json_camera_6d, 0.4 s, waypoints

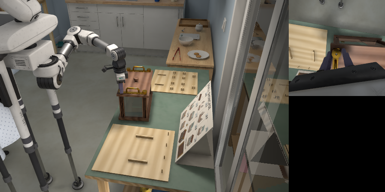R -137 -38 1430, 1 84 55, -19 -53 82, 32. Base. Camera 965, -1 -84 -55
{"arm": {"position": [-0.137, -0.038, 1.430], "rotation": [-0.981, 0.115, -0.156, -0.194, -0.535, 0.823], "gripper": 0.032}, "base": [0.000, 0.000, 0.000]}

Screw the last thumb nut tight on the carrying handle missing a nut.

{"arm": {"position": [-0.138, -0.038, 1.429], "rotation": [-0.468, 0.486, -0.738, -0.884, -0.245, 0.399], "gripper": 0.032}, "base": [0.000, 0.000, 0.000]}
